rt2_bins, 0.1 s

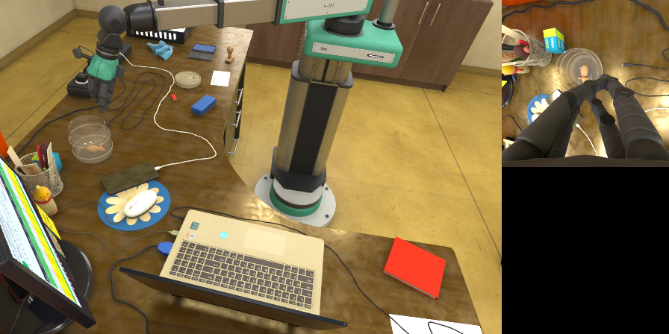R 580 -727 928, 19 -27 -94, -98 -3 -19, 0, tips 18 24 138, 18 31 157, -18 9 155, -18 -9 155. Camera 1411 -223 1536, -73 -3 -68, -13 99 9

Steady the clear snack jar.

0 128 128 128 127 127 128 255 128 128 127 128 128 128 128 128 128 128 128 128
